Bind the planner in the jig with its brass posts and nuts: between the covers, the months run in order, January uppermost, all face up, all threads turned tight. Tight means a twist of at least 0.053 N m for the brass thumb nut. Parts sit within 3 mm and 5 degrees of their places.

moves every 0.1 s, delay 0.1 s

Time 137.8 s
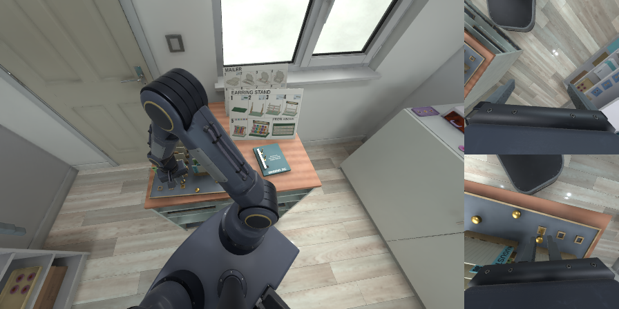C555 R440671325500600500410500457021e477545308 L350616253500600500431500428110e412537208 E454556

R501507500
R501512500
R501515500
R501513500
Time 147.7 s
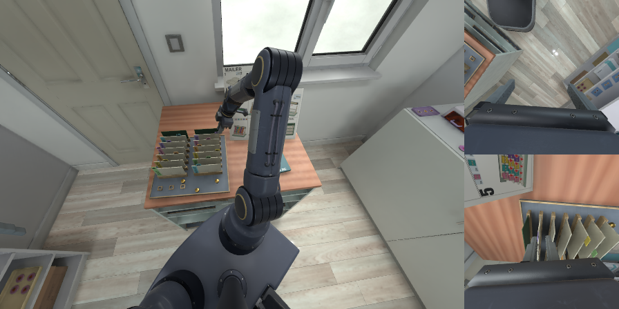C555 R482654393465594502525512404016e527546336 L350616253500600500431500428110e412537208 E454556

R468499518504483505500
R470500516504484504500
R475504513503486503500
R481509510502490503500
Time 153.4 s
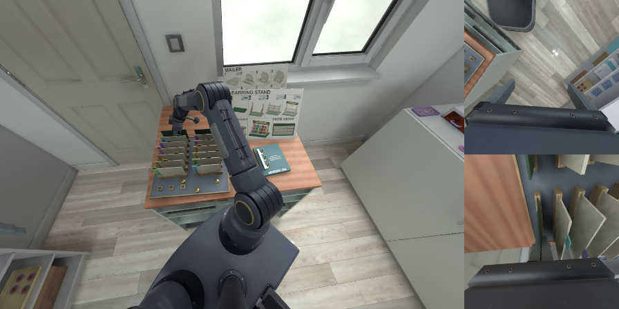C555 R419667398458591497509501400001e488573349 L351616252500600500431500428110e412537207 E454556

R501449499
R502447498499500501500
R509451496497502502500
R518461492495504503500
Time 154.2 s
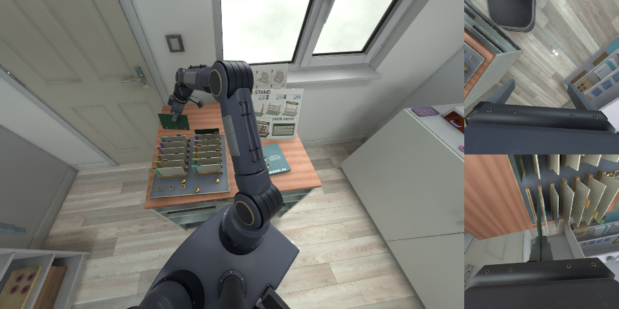C555 R431636393451587492500491400001e504554341 L351616252500600500431500428110e412537208 E454556

R551498478487512509500e540485488
R551498478487512509500e536487486
R551497478487512509500
R552497478487511509500
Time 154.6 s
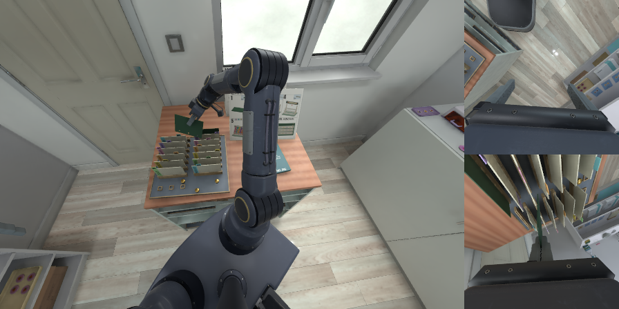C555 R449635385440579487487474404001e521547336 L350616252500600500431500428110e412537208 E454556

R550498479487511509500
R550499480487511509500
R550501482487511509500
R551503484487512510500
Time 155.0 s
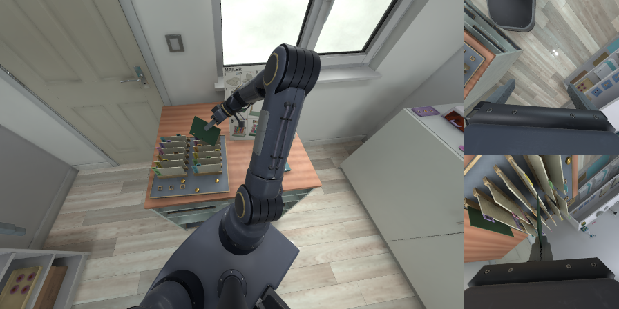C555 R473634376426565485475452416001e534543330 L350616253500600500431500428110e412537208 E454556

R550506487487512509500
R551509489487511509500
R550513491487511509500
R550516493487511509500
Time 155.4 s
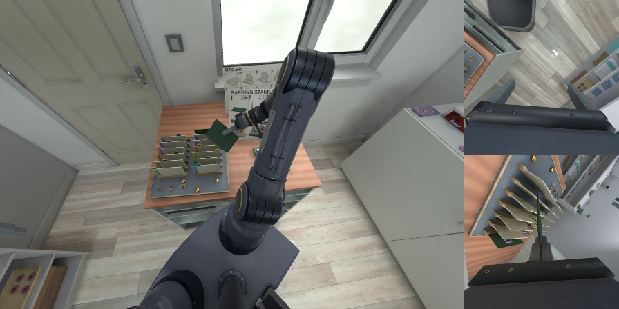C555 R494637371415552488469433432001e541545330 L350616253500600500431500428110e412537208 E454556

R550518495487512509500
R550519497487511509500
R551521498487512510500
R551521498487512510500
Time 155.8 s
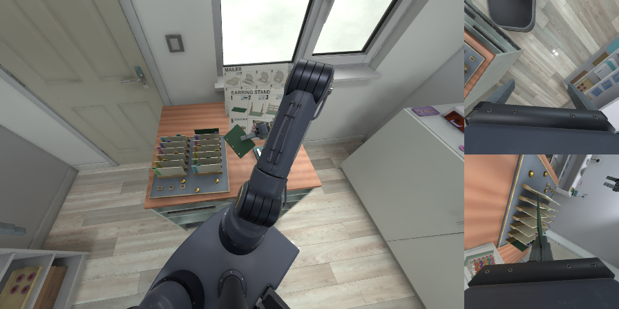C555 R515644369408538494469418451001e549555338 L350616253500600500431500428110e412537208 E454556

R550521498487512509500
R550521498487511509500
R551521498487511509500
R550521499488512509500e541540493
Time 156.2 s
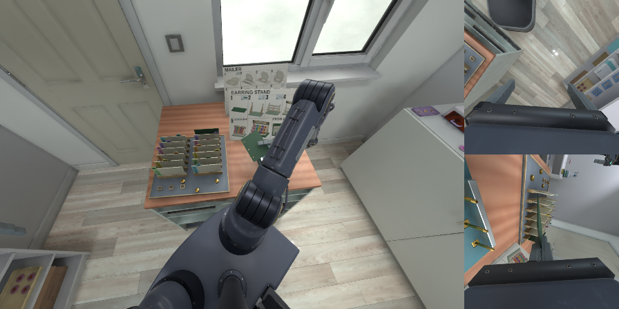C555 R537653368403525504475407473001e561571345 L350616253500600500431500428110e411537208 E454556

R545520499489511508500e546536481
R540520498490510507500e543533476
R527518499494507505500e530527481
R514516499497504502500e517520490
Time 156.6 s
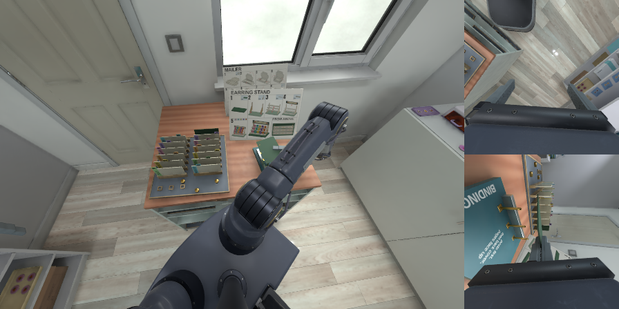C555 R556663368402515516484402493001e578587339 L350616253500600500431500428110e411538208 E454556

R504511500e507512497
R501507499
R500504499500500500500
hold
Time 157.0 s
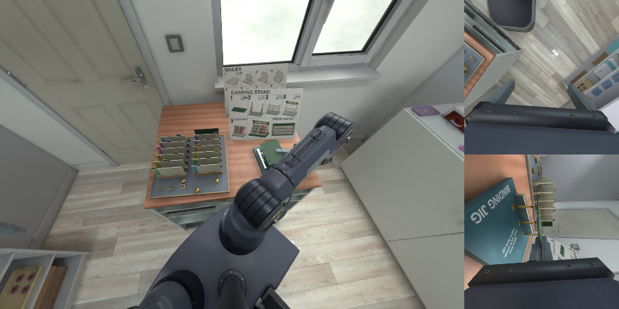C555 R560668368403513519486401496001e583593336 L350616253500600500431500428110e411538208 E454556

hold
hold
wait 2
R499499499
hold
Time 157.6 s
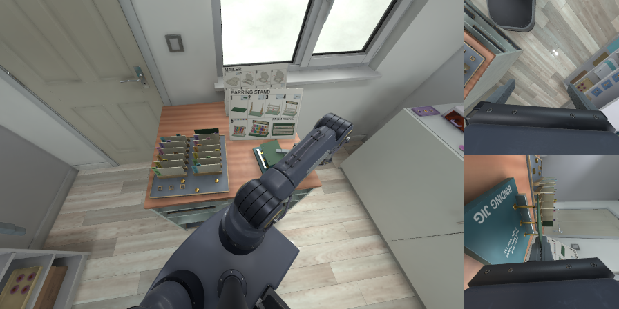C555 R560669369403513519486401496001e583593336 L350616253500600500431500428110e411537208 E454556

hold
hold
R500501498
R499504498
R499508498
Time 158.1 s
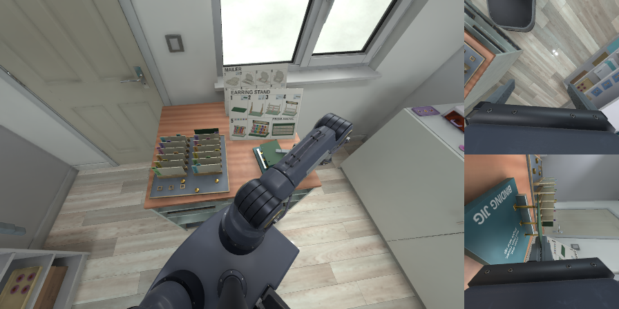C555 R560669368403513519486401496001e583594336 L350616253500600500431500428110e411538208 E454556

R499510499501500498500
R499514499502500493500
R499516498502500489500
R499514498502499489500
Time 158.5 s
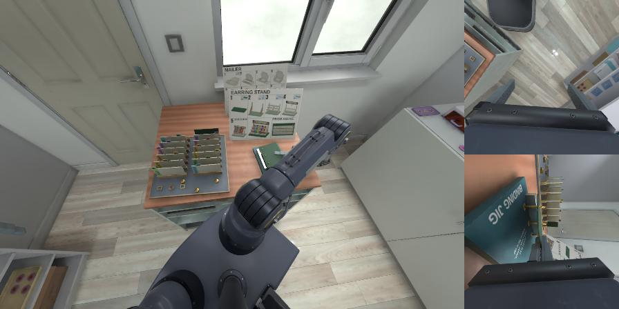C555 R559673368403517520482402495001e583595337 L350616253500600500431500428110e411537208 E454556

R499510499502499491500
R500505499502500495500
hold
hold
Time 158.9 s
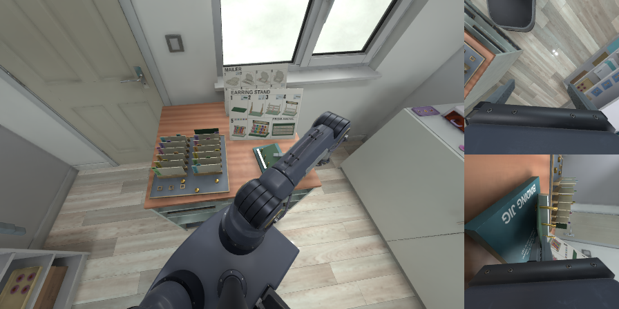C555 R559678368406528520470405492001e582593338 L350616253500600500431500428110e411537208 E454556

hold
R500499499500500500515
hold
hold
hold
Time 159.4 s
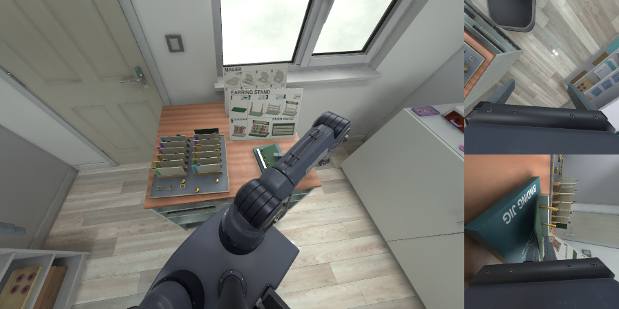C555 R559678368406528520470405492009e582593338 L350616253500600500431500428110e411538208 E454556

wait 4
R503499500500500499500
R509499502501500497500
R520499504502500494500
R532499506503500490500
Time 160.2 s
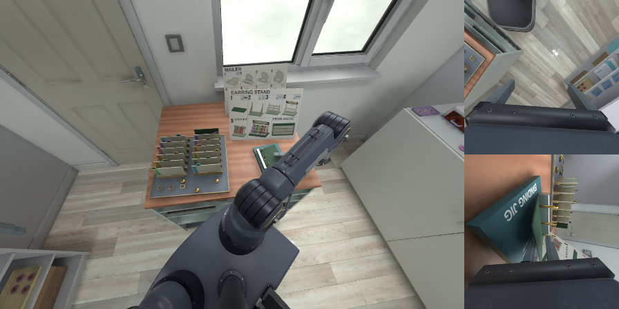C555 R561678369407530520468406492015e582593338 L350616253500600500431500428110e411538208 E454556

R538498508503500487500
R538498509504499486500
R520495506506497487500
R490491501507493489500
